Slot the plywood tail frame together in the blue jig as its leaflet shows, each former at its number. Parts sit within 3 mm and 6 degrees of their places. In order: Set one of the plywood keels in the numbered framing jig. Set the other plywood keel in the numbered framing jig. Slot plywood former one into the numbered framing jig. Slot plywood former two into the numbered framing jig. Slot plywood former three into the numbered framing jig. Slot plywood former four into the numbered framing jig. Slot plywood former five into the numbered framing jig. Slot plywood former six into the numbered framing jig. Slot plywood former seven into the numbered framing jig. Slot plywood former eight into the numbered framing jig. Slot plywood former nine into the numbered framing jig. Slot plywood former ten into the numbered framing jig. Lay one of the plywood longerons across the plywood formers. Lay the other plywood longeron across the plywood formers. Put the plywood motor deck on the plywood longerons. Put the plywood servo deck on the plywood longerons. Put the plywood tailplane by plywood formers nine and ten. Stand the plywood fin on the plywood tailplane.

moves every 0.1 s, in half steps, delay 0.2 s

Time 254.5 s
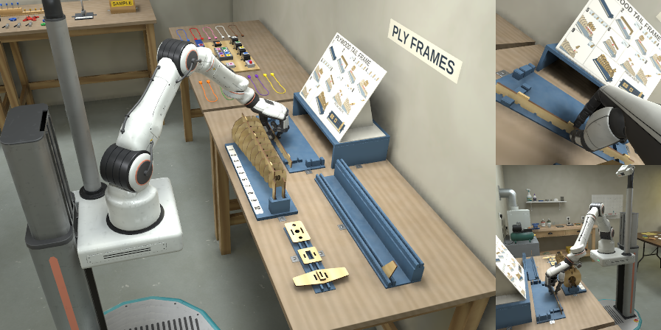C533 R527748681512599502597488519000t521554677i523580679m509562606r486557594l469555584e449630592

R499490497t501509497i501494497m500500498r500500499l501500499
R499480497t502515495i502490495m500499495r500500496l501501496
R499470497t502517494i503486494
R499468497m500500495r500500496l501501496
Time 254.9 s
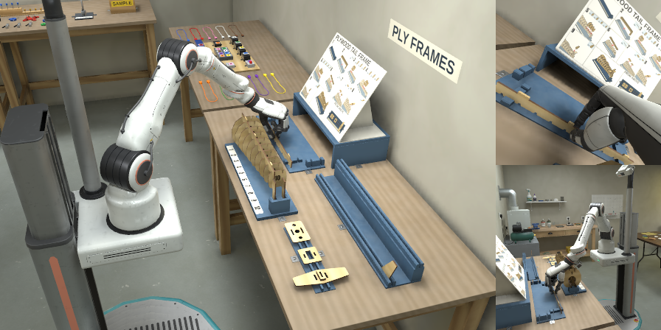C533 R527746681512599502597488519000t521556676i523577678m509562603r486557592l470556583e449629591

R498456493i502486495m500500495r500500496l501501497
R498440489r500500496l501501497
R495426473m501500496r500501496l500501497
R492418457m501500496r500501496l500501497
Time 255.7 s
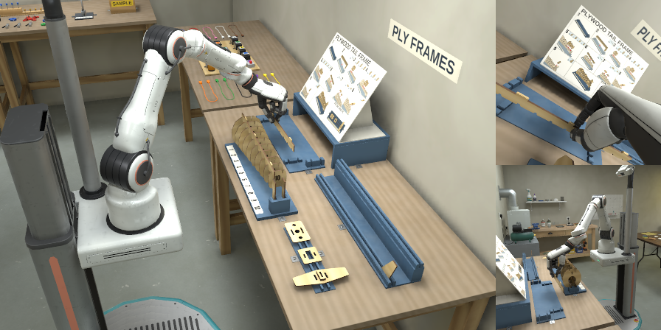C533 R525722670512599503597487519000t521557676i523577678m510562593r486558583l470558575e443615579

R483452409m500502498r500502498l500501499
R481456407
R483462403
R481468401497502503500
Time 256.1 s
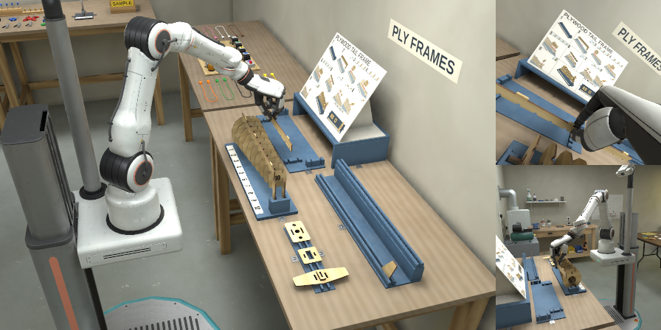C533 R521709649512599503597488518000t521557676i523577678m510564590r486560579l469560572e433602557

R482476399
R481484402
R486500419
R490516444
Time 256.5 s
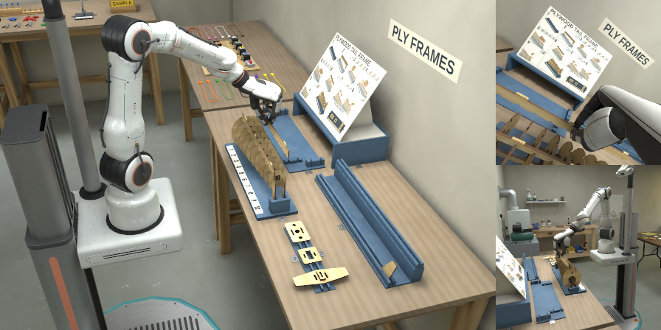C533 R517704631511599503598488518000t521557676i523577678m510564590r486560579l469560572e426598544

R494524468
R498522489
R501516498
R501512498
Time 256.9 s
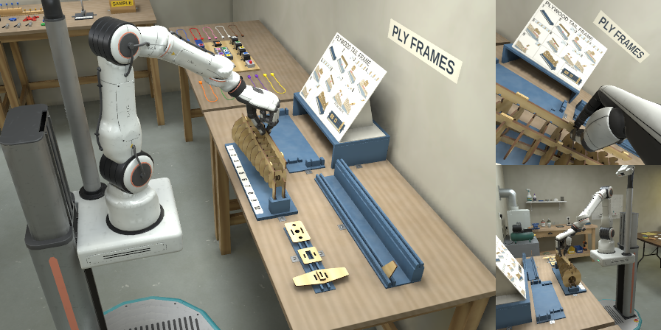C533 R515707620511599503598489518000t521557676i523577678m510564590r486560579l469560572e421597536

hold
hold
R499498497
hold
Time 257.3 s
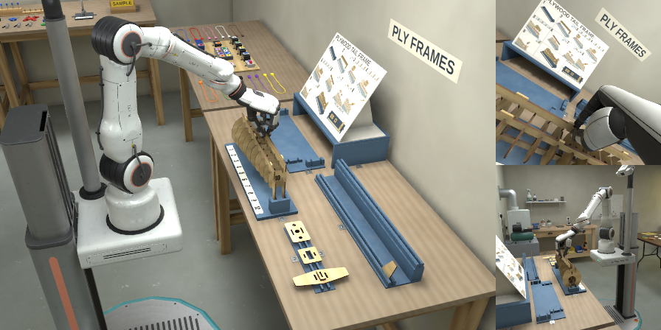C533 R515710620511599502598489518000t521557676i523577678m510564590r486560579l469560572e422597538

hold
R500504500498502499500
R500510500
R498512499498502499500
R499512497
R499514497
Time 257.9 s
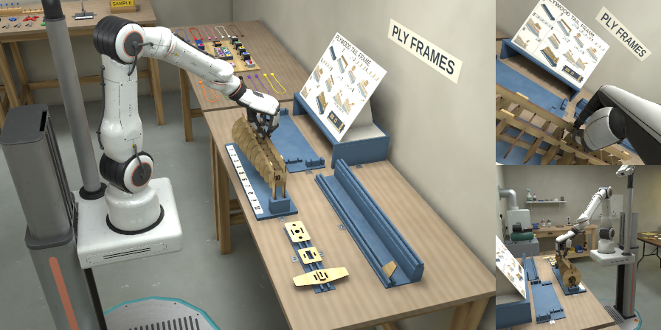C533 R515711621511599501598489517000t521557676i523577678m510564590r486560579l469560572e423597539

R499514497
R499508497
hold
hold
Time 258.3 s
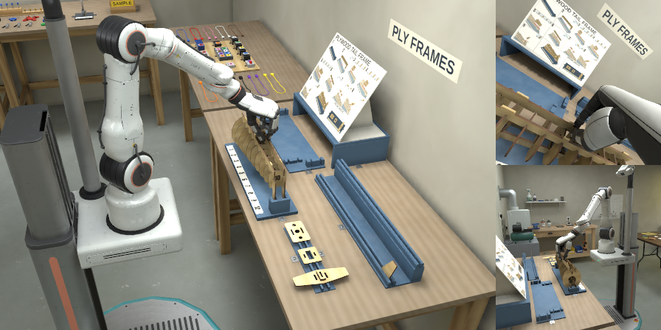C533 R515714621511599500598489516000t521557676i523577678m510564590r486560579l469560572e424598541

R501504498
R501508498
R499510497
R499506497
hold
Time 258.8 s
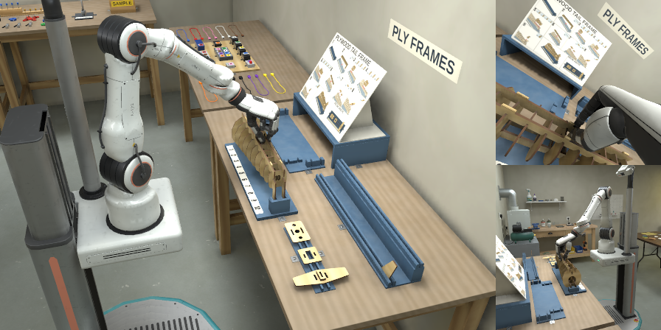C533 R515716621511599500598489517000t521557676i523577678m510564590r486560579l469560572e425598542

hold
Rt501507498i501493498
R501500498t500499500i500499500
Ri500501500
Rt500499500i500501500
R501500498t501499500i500502500
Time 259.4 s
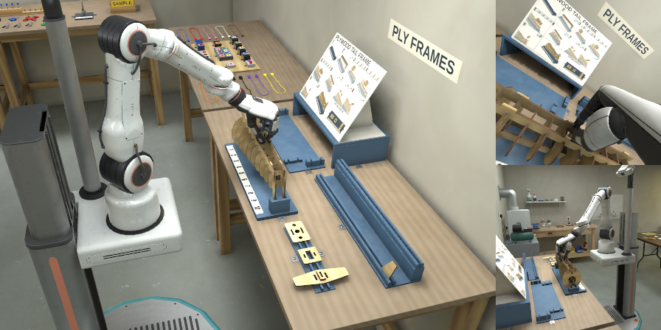C533 R515716621511599500598489516000t521556676i523577678m510564590r486560579l469560572e425598542

Rt500498500i499503500
R503498499t501490500i499509500m500498504r500500504l501497503
R503496499t501483500i499514500m500497506r500498505l500498504
R503496499t501476499i499517500m499499511r500498510l501497508
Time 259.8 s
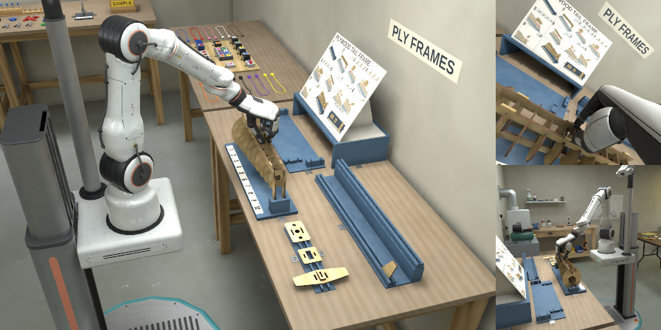C533 R516716621511599500598489517000t521554676i523580678m510564590r486560580l469560572e425598542

R501492496t501472498i499518500r500498507l500499505
R499478496t500467498i499518500m499500506r500500505
R494462494t500464499i500515500m500500503r500500503l500500502
R495452484t499466499m500500503r500500503l501500502
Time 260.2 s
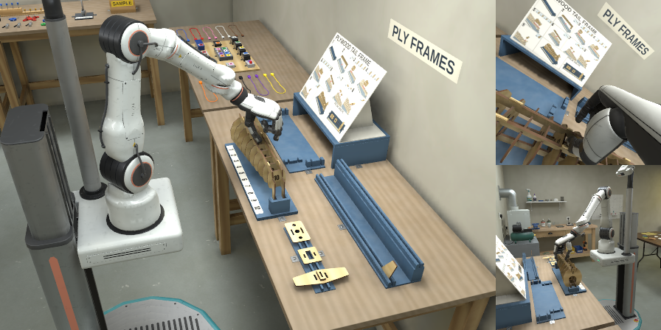C533 R517715621511599500598489517024t523536674i522601678m509562601r486558589l469556580e425598542

R501448466499500502500t500473499i500503500m500500503l501500502
R515450438501498503500t499503502m500500502r500499502l501500502
R526460412501496503500t499517503l500500502
R531478397499496504500t499518503
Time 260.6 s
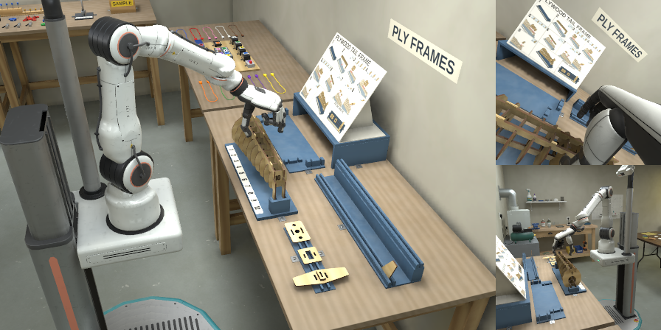C533 R517704616510599500598490517066t523500673i522613678m509562605r486558593l470556582e421597536

R531492392499496504500l500499501
R530504394499496504500
R530510396499496502500
R530518396499496502500
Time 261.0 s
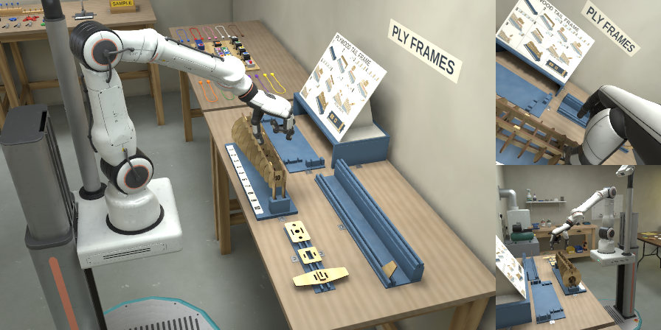C533 R524701594507600501598492520047t522519676i521613678m509562605r486557594l469556584e412597527

R530526396
R528530406497498501500
R525532416497496503500
R523536421
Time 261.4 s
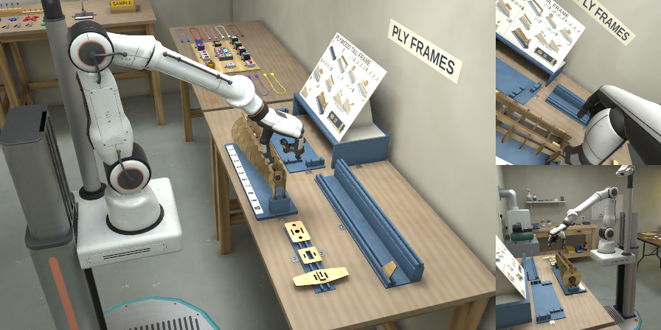C533 R530705572506600502597494523046t522520676i521613678m509562605r486557594l469555584e408597527

R521542427497498501500
R520546431497498501500
R518550436
R515554444498498499500
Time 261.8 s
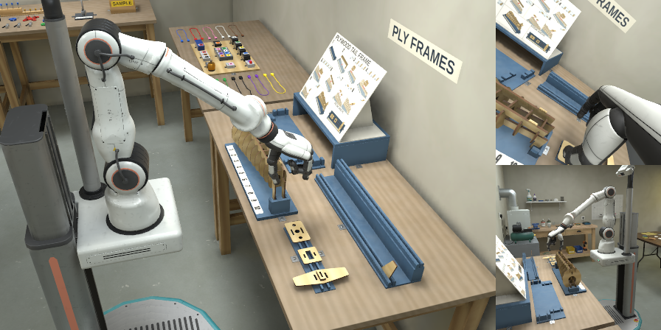C533 R535714556503600501597497525046t522520676i521613678m509562605r486557594l469555584e414597530

R513558451500496500500
R509560461
R508560471
R506560477498500499500
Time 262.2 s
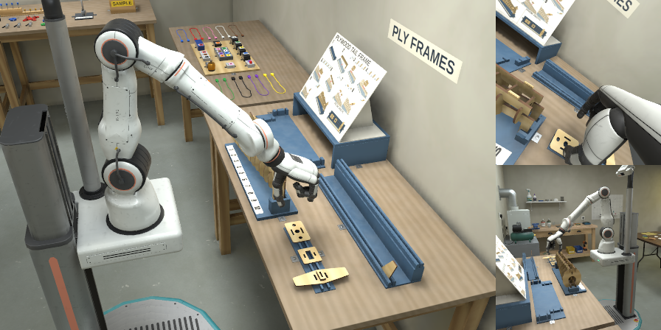C533 R538726544502600501596497527046t522520676i521613678m509562605r486557594l469555584e425597531

R504558482
R501552490
R499542496
R500526500
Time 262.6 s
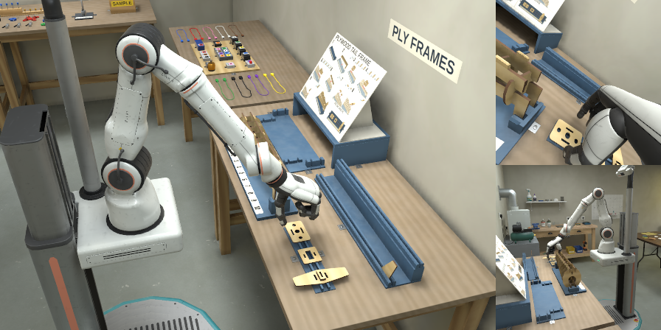C533 R539740539502600501596498527046t522520676i521613678m509562605r486557594l469555584e437599529

R499510502
hold
R498498499
hold
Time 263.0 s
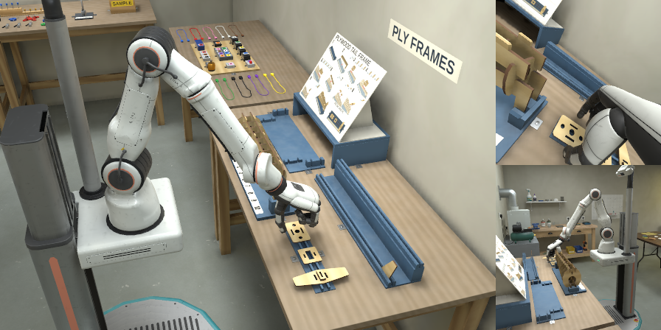C533 R540745539502600501596498527046t522520676i521613678m509562605r486557594l469555584e444601529

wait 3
R500498500
hold
hold
R497500501
hold
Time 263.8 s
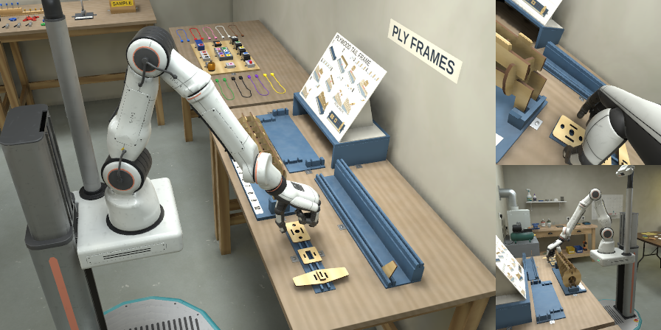C533 R540745539502600500596498527046t522520676i521613678m509562605r486557594l469555584e443601529

hold
R500510500500498500500
R500520500
R499522497
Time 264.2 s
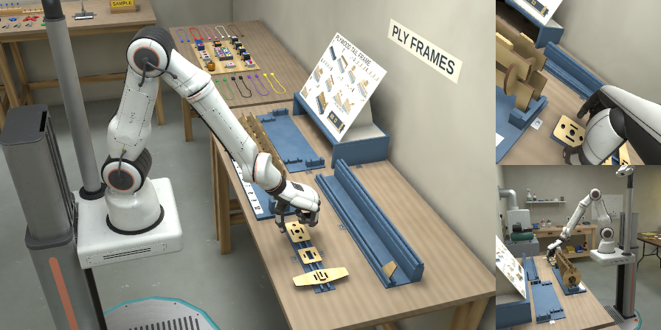C533 R539745539502600500596498527046t522520676i521613678m509562605r486557594l469555584e444601529

R499516497
R498510499
hold
R498498499498500499500
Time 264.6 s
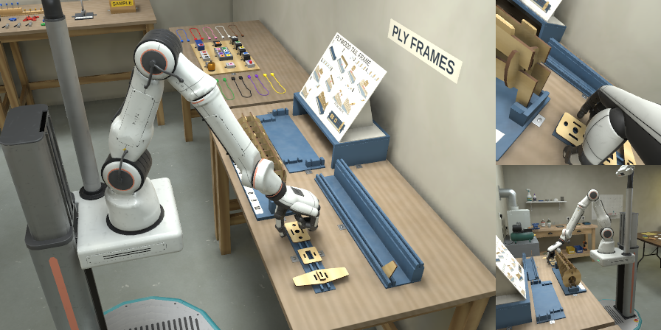C533 R540750539502600500596498528046t522520676i521613678m509562605r486557594l469555584e448603528

hold
hold
Rt500501500i500497500
Rt500504500i500495500
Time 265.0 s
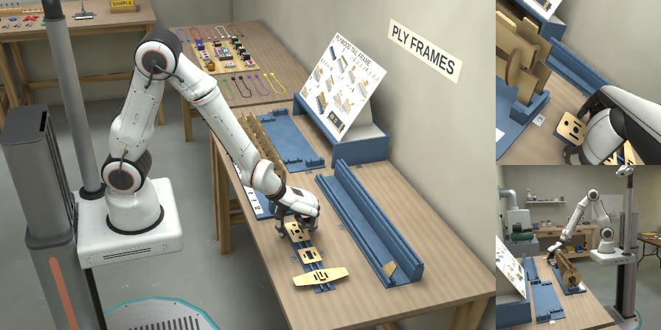C533 R539750539502600500596498528046t522520676i521613678m509562605r486557594l469555584e448602529

Ri500495500
Rt500504500i500495500
Rt500504500i500494500
Rt500504500i500494500
Rt500504500i500494500
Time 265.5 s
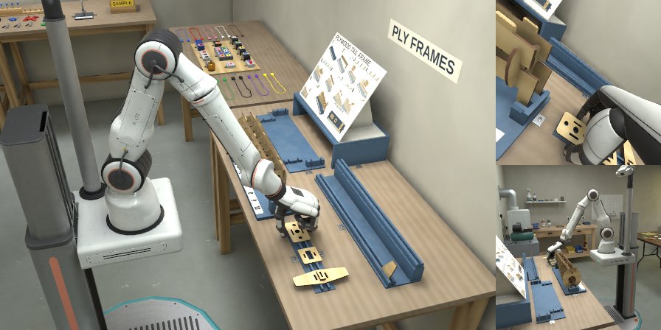C533 R539750539502600500596498528040t522524676i521607678m509562605r486557594l469555584e448602529

Rt499500500i500499500
Rt500504500i500496499m500500499r500500499
Rt501508499i501492498m500500496r500500496l501501497
R500494500t501511499i501490498m500500495l501501496
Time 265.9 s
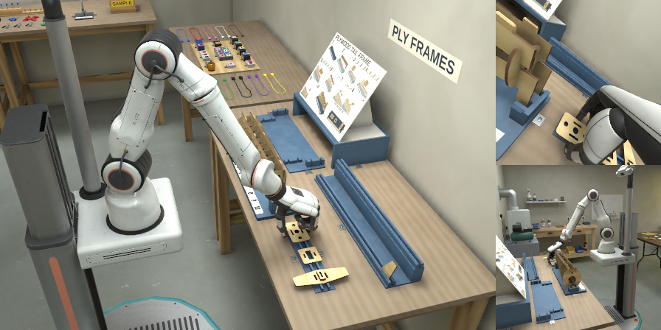C533 R539750539502600500596498528035t521526677i522603679m509562605r486557594l469555584e448602529

R500472500m500500495r500500496
R497448501t501511498i501490498m500500495r500500496l501501496
R495440502m500500496r500500496
R496442507m500500496r500501496l501501497
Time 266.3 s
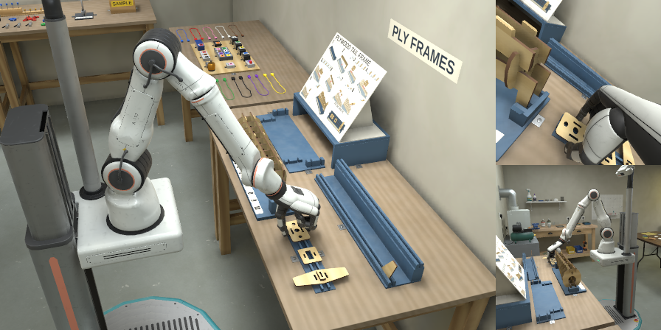C533 R540748539502600500596498528033t522527677i522602678m509562600r486557590l470556581e446602529

R497442508m500500496r499501496l500501497
R497442509m500500496r499501496l500501497
R492440516m500500496r499501496l500501497
R490438524501500503500
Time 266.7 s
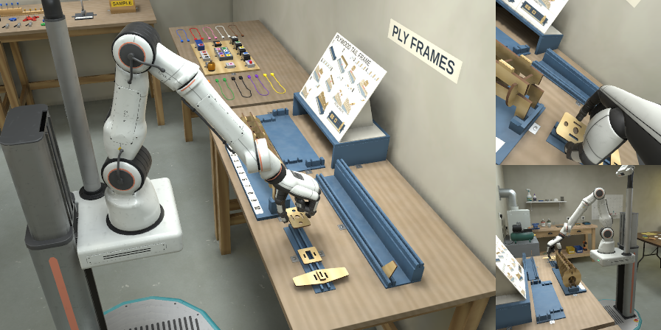C533 R539734540503600500596497528033t522527676i522601678m509562594r486557584l470558576e434598530

R488436528m500502498r500502498l500501498
R484432539
R482426553
R477428566m500501499r499502499
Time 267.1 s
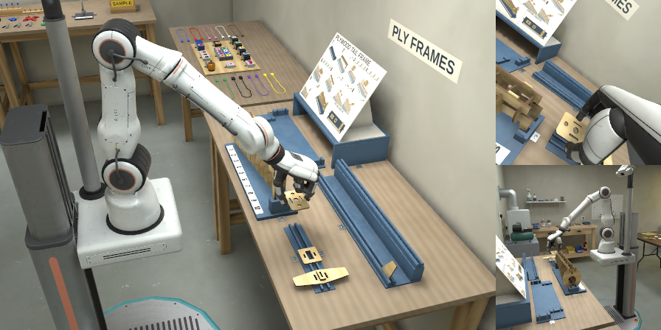C533 R537721545503600500596498528033t522527676i522601678m509562590r486558581l469559573e422597531

R473432578
R469440589
R468450593
R467460596
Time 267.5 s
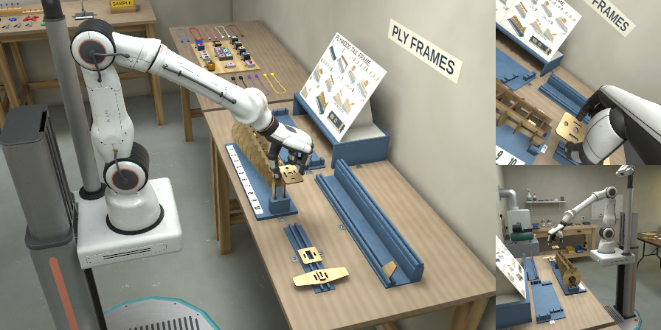C533 R533705559503600500596497528034t522527676i522601678m509564589r485561580l469559573e409597529

R465466600
R465474602
R465480602
R464486604
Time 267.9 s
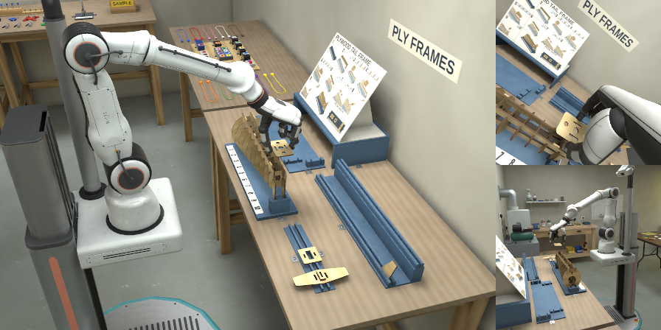C533 R526696580503600499596498528034t522527676i522601678m509564589r485561580l469559572e406598526

R464490604
R464496604
R464500604
R464506604
